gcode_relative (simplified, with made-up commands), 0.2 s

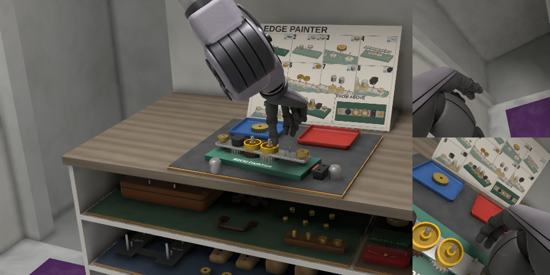R 318 -476 96, 0 0 -100, 87 -49 0, 51, tips 15 13 125, 23 80 125, 5 80 126, -11 40 65, -27 38 59. L 592 424 230, 0 0 -100, -100 0 0, 96, tips 15 12 123, 26 -105 124, 5 -106 125, -16 -106 122, -40 -102 103. Base. Camera -985 -478 599, 92 13 -36, 11 -99 -7

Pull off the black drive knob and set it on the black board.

T1 G91 G1 X21.2 Y37.9 Z2.7 A0.0 B0.0 C0.0 S52.1
